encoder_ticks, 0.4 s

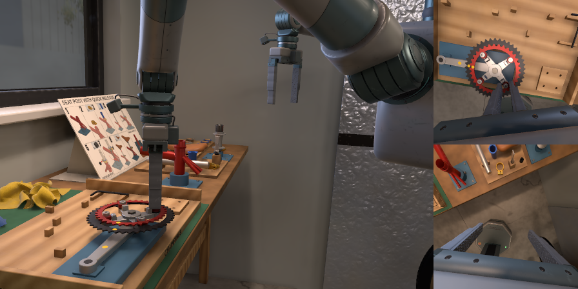R joints 111 32 -91 113 -70 93 -99, 510 -113 1087, 0 0 -100, 0 -100 0, 128. L joints -24 124 -8 124 102 -45 84, 420 490 896, 0 0 -100, 77 -64 0, 20. Torso joints 670. Camera -173 958 1158, 66 -73 -18, -73 -68 4
3313,2416,1013,3336,1257,3101,924,128,1777,3463,1955,3454,3207,1539,3001,20,670

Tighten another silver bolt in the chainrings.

3313,2416,1013,3336,1257,3100,924,128,1779,3466,1950,3457,3200,1547,3033,0,670
